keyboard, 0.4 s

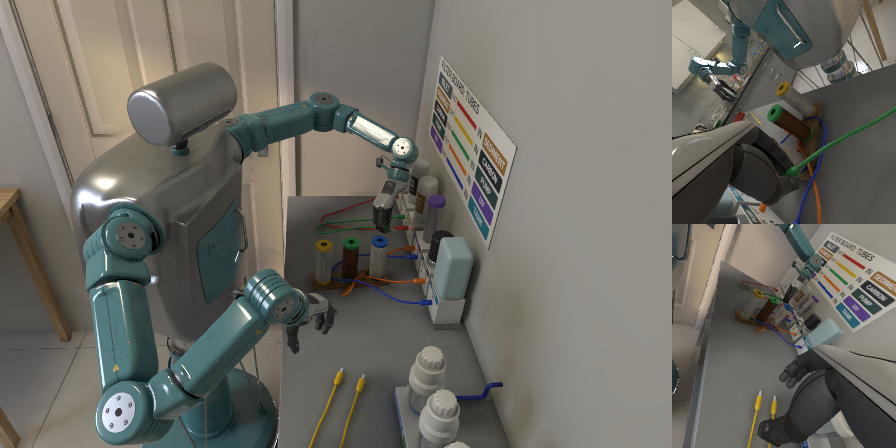R -30 743 650, 0 100 -1, 65 1 76, 58, tips 15 10 124, 21 83 125, 4 83 125. L 167 800 1115, 11 99 -7, 54 0 84, 8, tips 15 -36 123, 20 -59 125, 5 -58 124. Base. Camera 928, 2 58 81, 100 -3 0

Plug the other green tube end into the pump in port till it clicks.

L> d43 f14 s52 q19 l1 x8
